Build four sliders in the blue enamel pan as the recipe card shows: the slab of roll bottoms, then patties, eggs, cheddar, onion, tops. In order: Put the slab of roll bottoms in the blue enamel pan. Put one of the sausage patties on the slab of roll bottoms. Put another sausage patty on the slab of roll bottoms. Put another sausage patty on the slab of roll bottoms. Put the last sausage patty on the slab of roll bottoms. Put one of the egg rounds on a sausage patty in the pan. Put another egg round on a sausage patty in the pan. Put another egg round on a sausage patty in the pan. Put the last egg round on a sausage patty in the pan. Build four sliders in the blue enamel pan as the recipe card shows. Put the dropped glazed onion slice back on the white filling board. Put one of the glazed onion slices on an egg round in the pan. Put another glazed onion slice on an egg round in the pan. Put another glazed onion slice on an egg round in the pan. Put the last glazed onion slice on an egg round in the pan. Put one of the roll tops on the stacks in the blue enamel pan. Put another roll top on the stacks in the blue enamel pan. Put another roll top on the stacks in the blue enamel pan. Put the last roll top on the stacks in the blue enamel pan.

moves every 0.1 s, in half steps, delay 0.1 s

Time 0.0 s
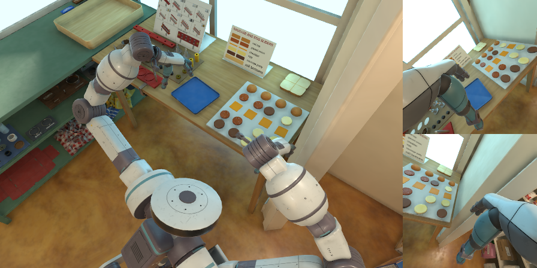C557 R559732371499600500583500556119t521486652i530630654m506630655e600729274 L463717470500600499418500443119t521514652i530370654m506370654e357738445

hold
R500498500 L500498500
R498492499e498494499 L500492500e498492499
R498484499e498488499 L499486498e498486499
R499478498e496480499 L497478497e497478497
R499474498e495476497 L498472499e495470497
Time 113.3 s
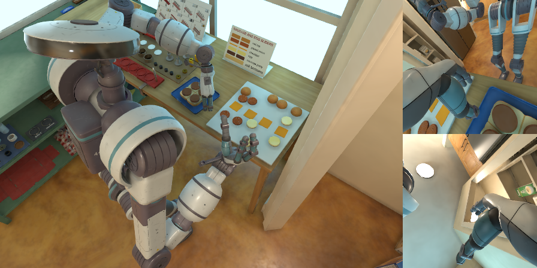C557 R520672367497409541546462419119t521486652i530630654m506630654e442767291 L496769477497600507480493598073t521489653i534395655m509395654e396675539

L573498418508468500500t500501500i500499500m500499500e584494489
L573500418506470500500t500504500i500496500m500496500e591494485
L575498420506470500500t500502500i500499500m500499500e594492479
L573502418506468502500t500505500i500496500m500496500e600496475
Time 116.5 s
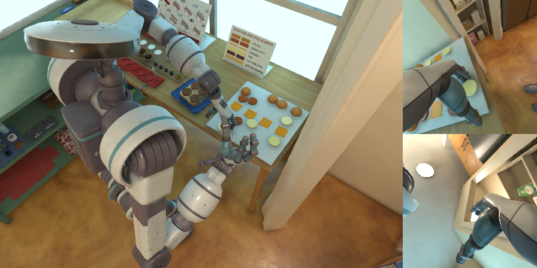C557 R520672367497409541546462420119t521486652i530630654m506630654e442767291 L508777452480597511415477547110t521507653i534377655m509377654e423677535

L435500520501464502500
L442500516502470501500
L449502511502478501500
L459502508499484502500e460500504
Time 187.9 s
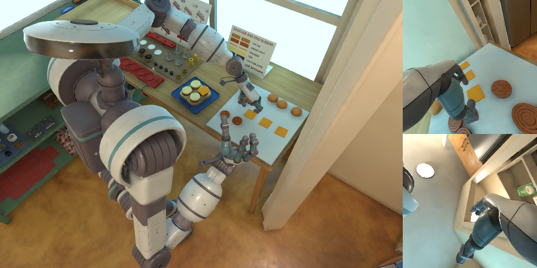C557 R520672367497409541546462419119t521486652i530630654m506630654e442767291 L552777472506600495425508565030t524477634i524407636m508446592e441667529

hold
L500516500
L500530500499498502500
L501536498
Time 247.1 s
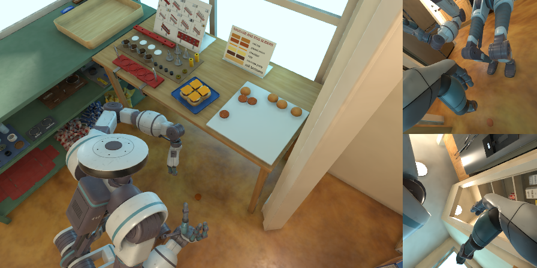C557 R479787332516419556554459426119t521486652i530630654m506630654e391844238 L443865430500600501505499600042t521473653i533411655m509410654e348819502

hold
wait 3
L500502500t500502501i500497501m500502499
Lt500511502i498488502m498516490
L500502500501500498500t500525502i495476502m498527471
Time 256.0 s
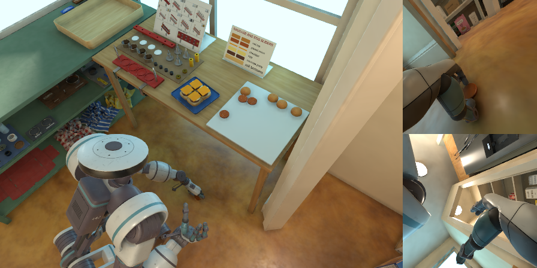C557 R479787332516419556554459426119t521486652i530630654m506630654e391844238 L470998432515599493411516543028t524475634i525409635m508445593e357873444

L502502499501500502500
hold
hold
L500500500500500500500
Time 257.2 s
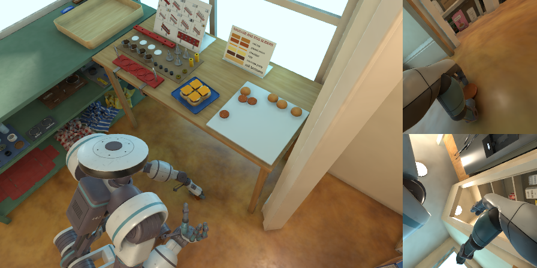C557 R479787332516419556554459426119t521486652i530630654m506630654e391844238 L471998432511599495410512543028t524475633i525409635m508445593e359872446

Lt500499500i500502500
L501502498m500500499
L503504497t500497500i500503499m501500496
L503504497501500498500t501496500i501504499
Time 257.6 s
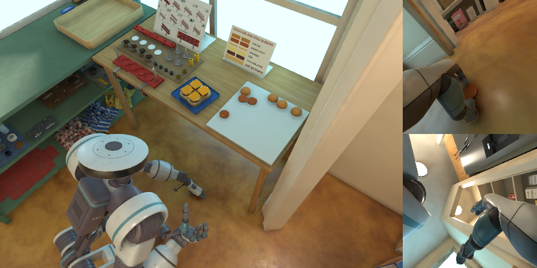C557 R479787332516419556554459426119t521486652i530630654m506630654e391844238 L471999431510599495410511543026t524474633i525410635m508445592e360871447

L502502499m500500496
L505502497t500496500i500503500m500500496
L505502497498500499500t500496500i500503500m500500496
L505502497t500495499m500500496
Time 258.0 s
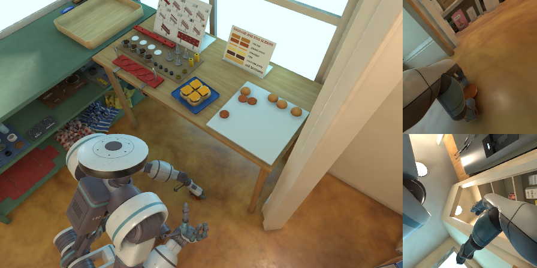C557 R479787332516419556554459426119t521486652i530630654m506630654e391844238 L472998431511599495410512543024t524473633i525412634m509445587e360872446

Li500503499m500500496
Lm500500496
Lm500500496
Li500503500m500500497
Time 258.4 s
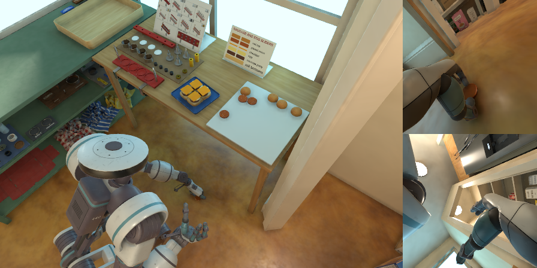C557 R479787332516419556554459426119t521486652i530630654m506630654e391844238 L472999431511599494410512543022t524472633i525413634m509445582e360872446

Lt500496500m500499497
hold
L498500499t500498500i500501500m500500502
L494500500502500501500t501500500i500499501m500500507
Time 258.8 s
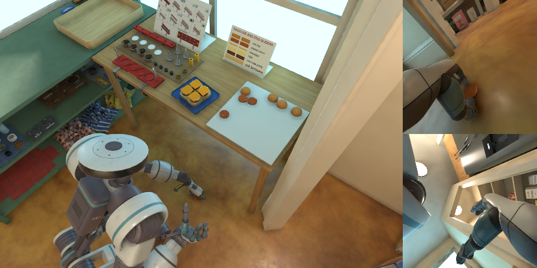C557 R479787332516419556554459426119t521486652i530630654m506630654e391844238 L472998431511599494410512543022t524471633i525414634m509444578e360872446

L494502500501500502500t500503500i499496501m500501513
L496502501t500502500i500498500
L496502501501500502500t500505500i500495500m500500507
L496502501501500502500i499496500m500500503
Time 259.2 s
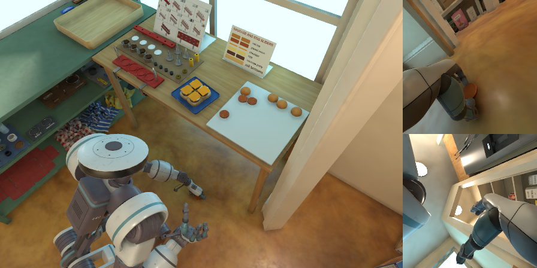C557 R479787332516419556554459426119t521486652i530630654m506630654e391844238 L471998431510599495410511543025t524473633i525410635m509446591e360872447

Li499496500
L502502499i499498501
hold
L505502497
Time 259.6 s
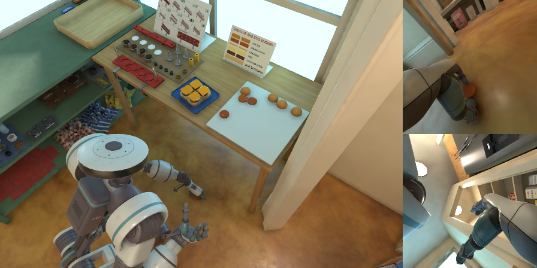C557 R479787332516419556554459426119t521486652i530630654m506630654e391844238 L471998431509599496410510543030t524477633i524406635m509446593e360871448

L505502497
hold
L502502501t500499500
L502502501i500501500
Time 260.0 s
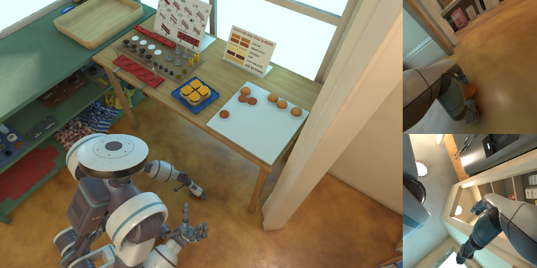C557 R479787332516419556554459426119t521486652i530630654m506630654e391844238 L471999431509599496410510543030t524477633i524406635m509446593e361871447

hold
hold
hold
Lt499500500
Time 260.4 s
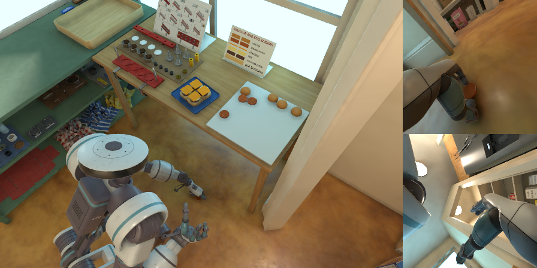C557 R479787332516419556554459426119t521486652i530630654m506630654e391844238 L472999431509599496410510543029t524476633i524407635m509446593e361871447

L500502500501500502500
L502502501
L504502501501500502500
L502500501503500505500i500501500
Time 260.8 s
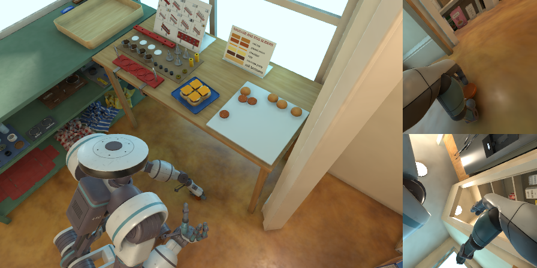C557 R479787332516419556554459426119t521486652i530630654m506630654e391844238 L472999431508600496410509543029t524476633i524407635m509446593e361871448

hold
L502502501501500502500
hold
Lt501500500
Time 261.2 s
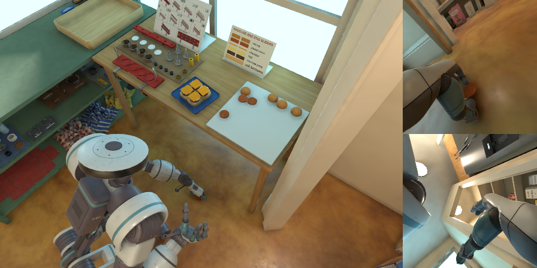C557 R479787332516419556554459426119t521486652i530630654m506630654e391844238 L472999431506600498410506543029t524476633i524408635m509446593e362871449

hold
hold
L498500499499500502500i500499500
L498502501501500504500
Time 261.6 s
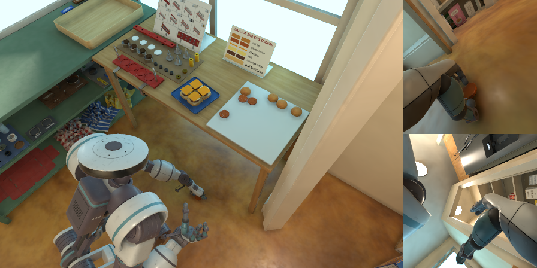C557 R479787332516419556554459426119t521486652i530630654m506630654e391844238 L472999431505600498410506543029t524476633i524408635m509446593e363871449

L499502504i500499501
L499502502503500505500i500500501
L500502500
L500502500501500504500
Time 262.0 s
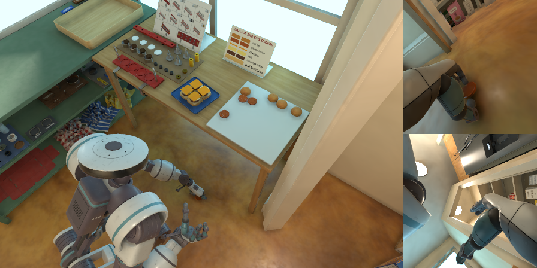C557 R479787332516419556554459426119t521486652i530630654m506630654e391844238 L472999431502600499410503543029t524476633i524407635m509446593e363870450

L500504500
L500502500501500502500i500501500
L500502500
hold
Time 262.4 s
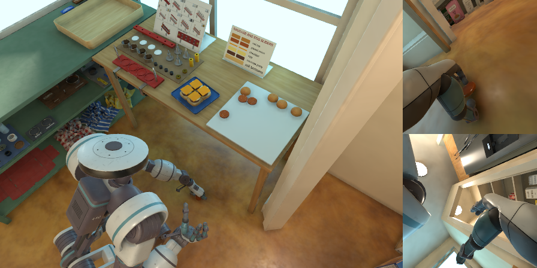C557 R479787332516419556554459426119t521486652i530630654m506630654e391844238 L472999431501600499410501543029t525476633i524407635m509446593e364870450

Li500501500
hold
hold
Lt499498500i500503500
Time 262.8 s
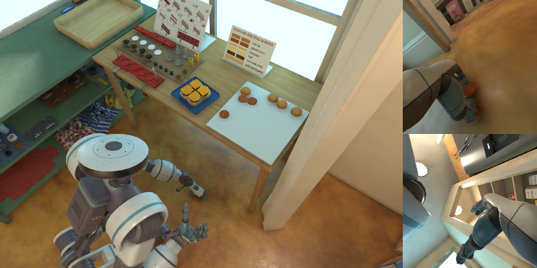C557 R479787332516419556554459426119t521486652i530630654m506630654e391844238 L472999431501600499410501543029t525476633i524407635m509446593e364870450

L500502500499500498500t499499500i500502500m500500499
L502504501t500498500m500500497
L502504501499500498500t500498500i500503500m499500500
L504502499t500495500i500505500m500500501
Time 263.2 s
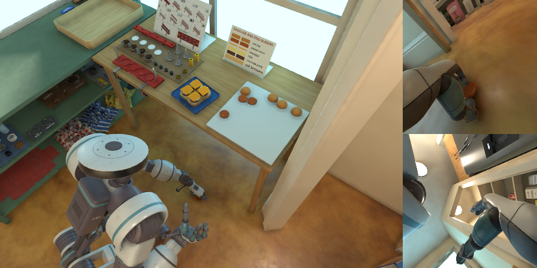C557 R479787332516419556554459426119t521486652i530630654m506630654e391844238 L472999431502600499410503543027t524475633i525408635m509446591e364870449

L504502499501500498500
L505502497t500496500i500504500
L505502497i500504501
L504502499t500498500i500504501
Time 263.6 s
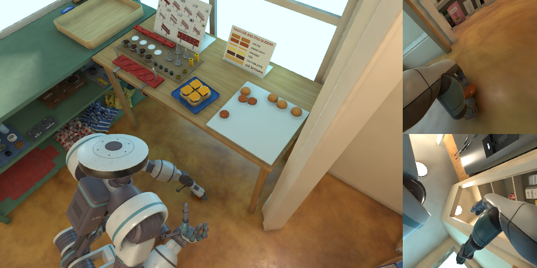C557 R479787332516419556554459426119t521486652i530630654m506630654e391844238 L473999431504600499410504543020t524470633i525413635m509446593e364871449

L504502499t500498500i500504500
L502502499t500498500i501504500
L502502499t500497500
Lt500497500
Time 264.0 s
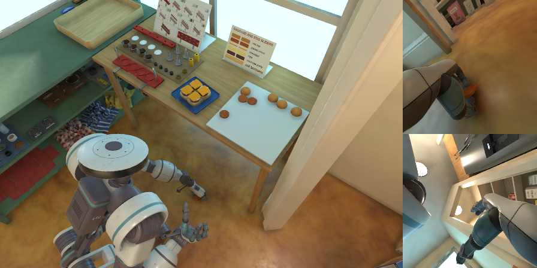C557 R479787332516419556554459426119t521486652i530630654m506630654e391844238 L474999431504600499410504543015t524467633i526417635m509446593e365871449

Lt500501500i500501500
Lt500500499i500502499m500500497
Lm500501496
Li500502500
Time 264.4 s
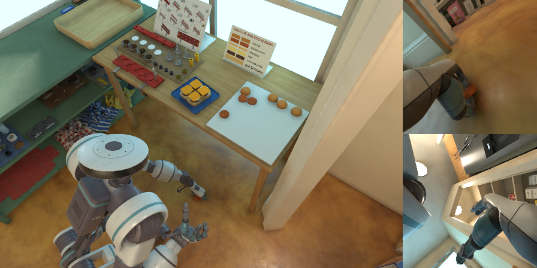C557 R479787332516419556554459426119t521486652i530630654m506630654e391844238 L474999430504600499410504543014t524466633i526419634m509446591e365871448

Lm500500496
L501498498m500500498
L501496498499502502500t500500501i500499501m500500501
L502494499m500500505
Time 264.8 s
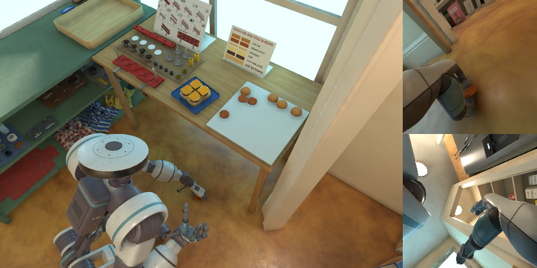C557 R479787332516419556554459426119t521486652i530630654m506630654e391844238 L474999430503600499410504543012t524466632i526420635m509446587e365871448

L505490497i500498501m500499505
L503490497i500501500
L502492499t500498499i500503499m500500499
L502492499t500498500i500502500m500500501
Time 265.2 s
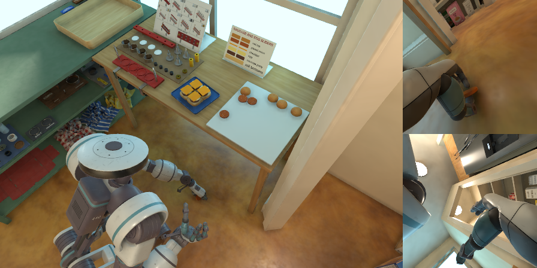C557 R479787332516419556554459426119t521486652i530630654m506630654e391844238 L475997430503600498410503544013t524466633i526419635m509445592e365870449

L502494499t500499500
L501494498t500498500i500502500m500500499
L501494498t500499500i500501500m500500501
L502494499t500497500i501504500
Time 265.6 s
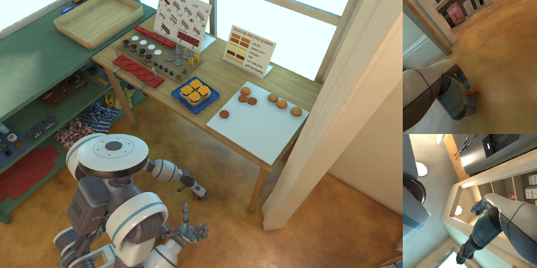C557 R479787332516419556554459426119t521486652i530630654m506630654e391844238 L475996429503600498410503544010t524464633i526422635m509446592e364870450

L505494497t500496500i500503500m500500501
L505494497i501504500
L502494499t500497500i500503500
L502496499t500497500i501504500
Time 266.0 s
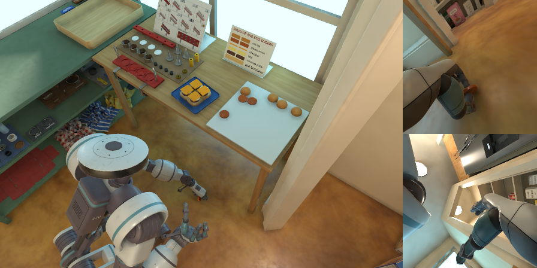C557 R479787332516419556554459426119t521486652i530630654m506630654e391844238 L476994429503600498410503544004t524460633i527425635m509446593e364870450

L502498499t500497500i500503500
Lt500496500
L502500499501500502500t500499499
L502500499t500498499i500503499m500500497
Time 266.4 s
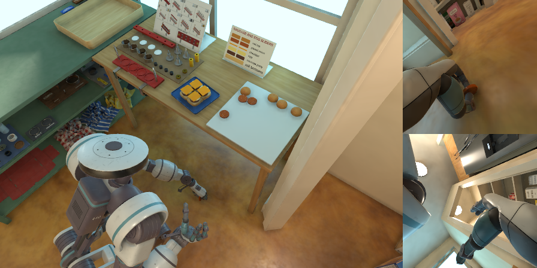C557 R479787332516419556554459426119t521486652i530630654m506630654e391844238 L476994429502600499410502544000t524458634i527428636m509446593e364870450

Lm500501496
hold
Lt500497499i500503499m500500496
Lm500500496
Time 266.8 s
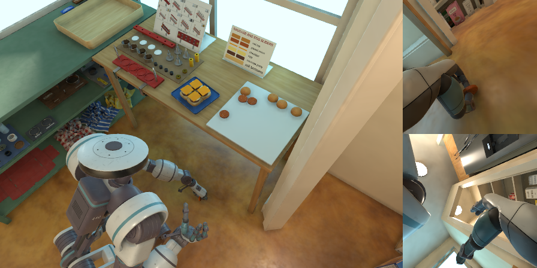C557 R479787332516419556554459426119t521486652i530630654m506630654e391844238 L477994428502600499410502544000t524458633i527429635m509446589e365870450

hold
Lm500499497
hold
Lm500500499
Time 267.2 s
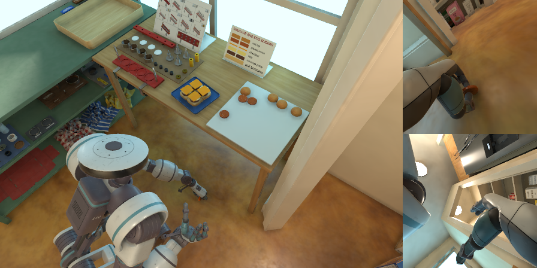C557 R479787332516419556554459426119t521486652i530630654m506630654e391844238 L477994428502600499410502544000t524457633i527430635m509445585e365870450

L500496500m500500501
L500482500
L502470501m500500502
L502462501
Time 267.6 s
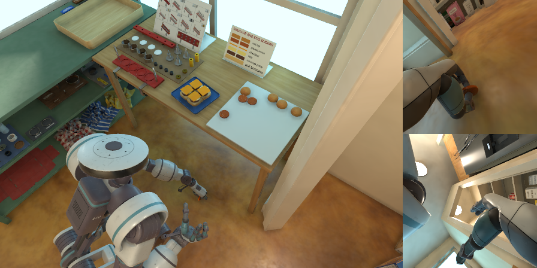C557 R479787332516419556554459426119t521486652i530630654m506630654e391844238 L477991429502600499410502544000t524457633i527430636m509445585e364870450

L501458498t501499500m500500502
L498452499
L496444499499500502500
L497426497i500501500m500500501
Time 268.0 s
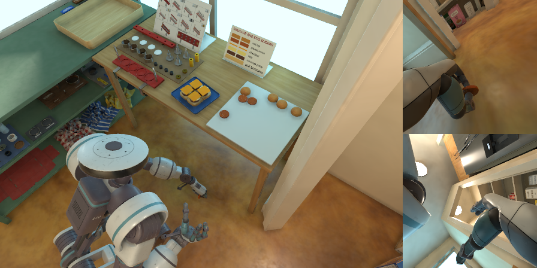C557 R479787332516419556554459426119t521486652i530630654m506630654e391844238 L477982428502600499410502544000t524457633i527430635m509445587e358869452

L495410497
L495400497m500500502
L493400496
L495400497m500500502
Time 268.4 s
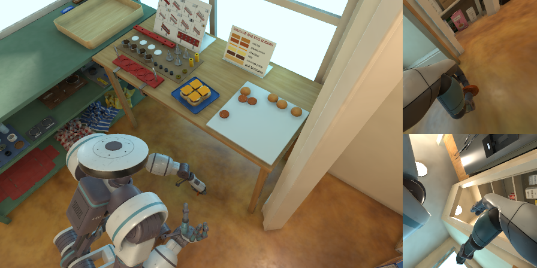C557 R479787332515419556554459426119t521486652i530630654m506630654e391844238 L475962428501600499410501544000t524457633i527429636m509446588e349866456

L495400497
L495398497m500500502
L493400494
L493400496
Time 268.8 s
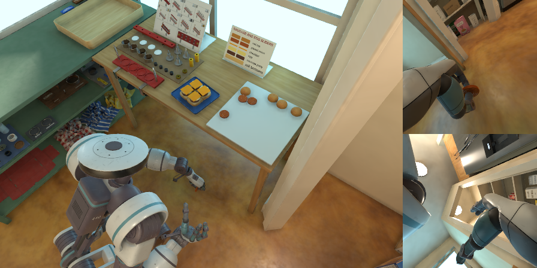C557 R479787332515419556554459426119t521486652i530630654m506630654e391844238 L474941427501600499410502543000t524457633i527429636m509446590e343862461

L495400497499500502500
L495400497e496478532
L495400497m500500501
L495398497
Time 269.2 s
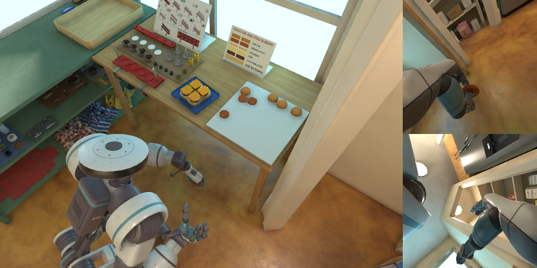C557 R479787332516419556554459426119t521486652i530630654m506630654e391844238 L473919427501600500410501543000t524457633i527429636m509446591e340858466

L495398495
L495400497499502502500
L495400497
L495400497499500502500
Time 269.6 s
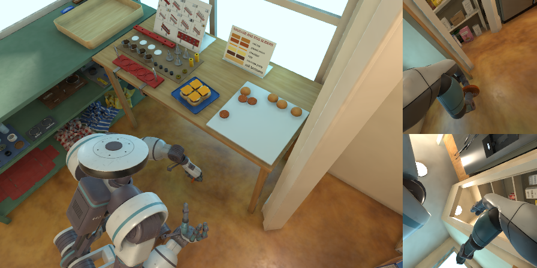C557 R479787332516419556554459426119t521486652i530630654m506630654e391844238 L471895426501600500410501544000t524457633i527429636m509446591e340852474

L495398497
L495400497
L495400497
L495400497
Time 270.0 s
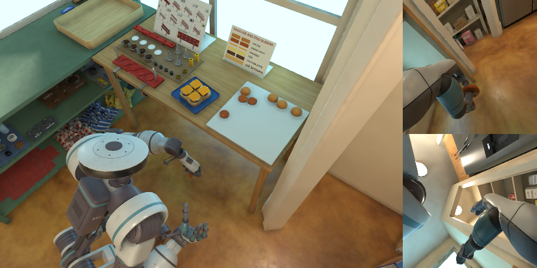C557 R479787332516419556554459426119t521486652i530630654m506630654e391844238 L470876425501600500410501543000t524457633i527429636m509446591e344850478

L495400497
L495402495
L495410497
L497432497
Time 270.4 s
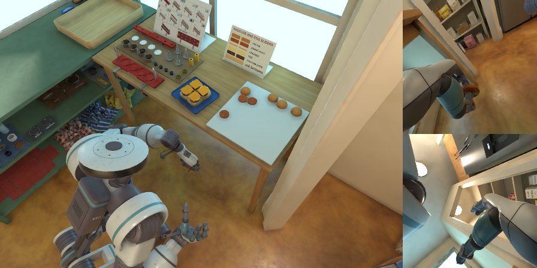C557 R479787332516419556554459426119t521486652i530630654m506630654e391844238 L468852424501600500410501544000t524457633i527429636m509446591e353844485

L498456499
L501480498
L502494501499500502500
hold
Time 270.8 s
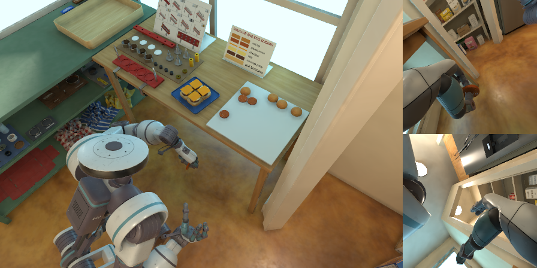C557 R479787332516419556554459426119t521486652i530630654m506630654e391844238 L468846424500600500410501544000t524457633i527429636m509446591e356843486

L500500500
L501498498i500502499
L500490500t500498499m500500499
L500484500i501503498m500500497
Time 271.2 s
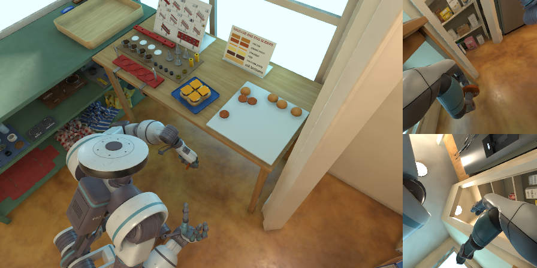C557 R479787332516419556554459426119t521486652i530630654m506630654e391844238 L468846424500600499410500543000t524457633i527430636m509446591e357843487

L500484500
L500488500m500500497
L500492500i500502499
hold
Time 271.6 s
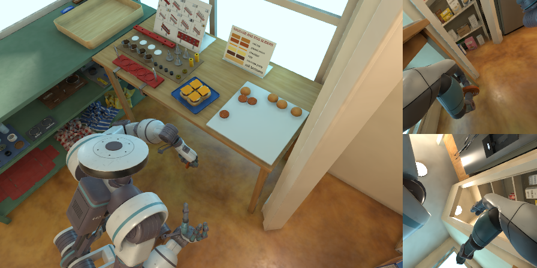C557 R479787332516419556554459426119t521486652i530630654m506630654e391844238 L468843424500600499410500544000t524457633i528430635m509446588e359842487

hold
hold
R500498500 L500498500
R500492500e502492499 L500492500e499488502
R500484500e503486497 L500484500e498478499
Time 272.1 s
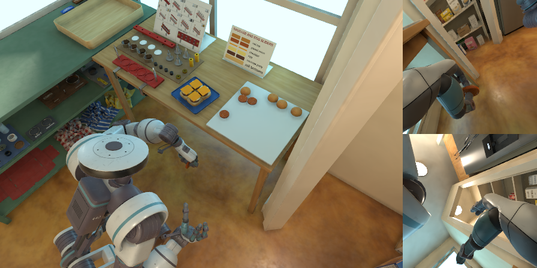C557 R479787332516419556554459426119t521486652i530630654m506630654e391844238 L468842424500600499410500544000t524457633i527430635m509446587e359841488

R498478499e503480497 L500478500e494470498
R498474499e503476497 L500472500e495466497
R500466500e503470497 L500466500e493458496
R501460498e502468499 L500460500e493452494
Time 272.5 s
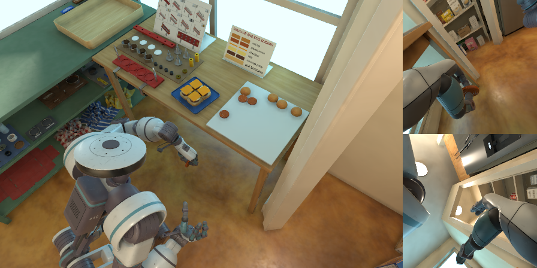C557 R479782332515419556554459426119t521486652i530630654m506630654e391840237 L468838424500600499410500543000t524457633i527430635m509446587e358836488

R501454498e502466499 L500454500502500499500e495450497
R500450500500500500500e504466499 L500448500e499448498
R500452500e504466499 L500450500e497448497
R500458500e502466499 L500456500e495450497
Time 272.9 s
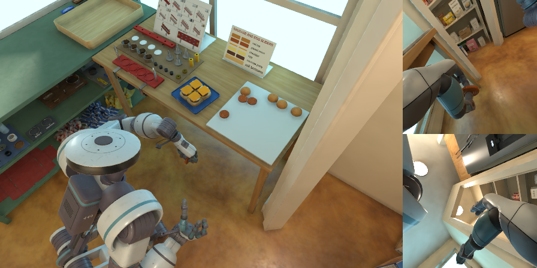C557 R479771332515418556553459426119t521486652i530630654m506630654e392831237 L468826424500600500410500544000t524457633i527430635m509446587e357822487

R500462500500500500500e500466500 L500460500e493454496
R500458500e500466500 L500458500e495452497
R500456500e502466501 L500456500e495452497
R500460500e501466498 L500460500e493454496
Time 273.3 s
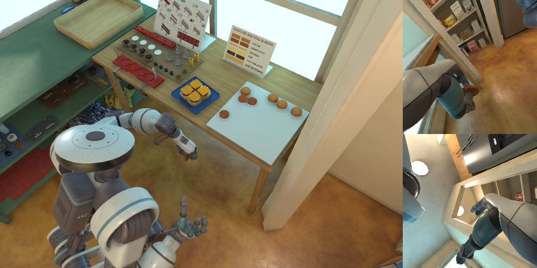C557 R479763332515418556554459426119t521486652i530630654m506630654e392826237 L468818424500600500410500544000t524457633i527430635m509446587e357814486

R500460500e500466500 L500462500e495456497
R500460500e500466500 L501462502e495456497
R500458500e501466498 L501458502e497456497
R500460500e501466498 L500458500e497456497
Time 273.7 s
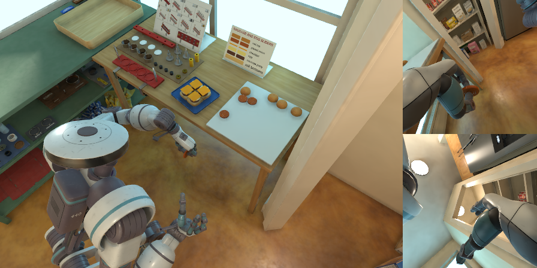C557 R479754332515418556554459426119t521486652i530630654m506630654e393819237 L468810424500600500410500543000t524457633i527430635m509446587e355805485

R500462500e500466500 L501460498e497456497
R500460500e500466500 L500458500e496454499
R500458500e500466500 L500458500e496456499
R500458500e500466500 L500460500e496458499
